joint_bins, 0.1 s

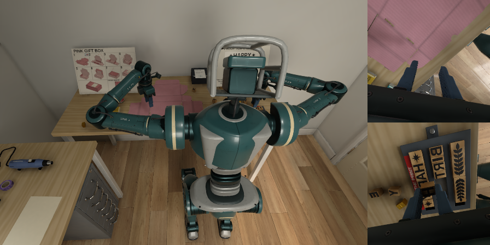R joints 108 65 -103 123 -83 88 -34, 376 -258 77, 2 0 -100, -100 -2 -2, 25. L joints 91 82 -70 121 -79 108 -19, 340 361 142, -1 0 -100, -86 -50 0, 42. Torso joints 272. Base. Camera -450 190 801, 69 -2 -72, -3 -100 -1

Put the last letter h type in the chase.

125 129 126 133 124 125 132 44 128 128 128 128 128 128 128 97 128 128 128 128
